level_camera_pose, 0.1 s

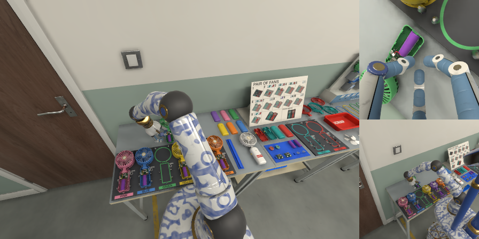R -108 688 506, 38 92 13, -88 40 -27, 17, tips 0 -16 146, 14 8 147, -14 8 147. Base. Camera 731, 0 73 69, 100 0 0
R473672377538592513412540473017t500500500i500500500m500500500 B500500500

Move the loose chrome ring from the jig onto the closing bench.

R473671377
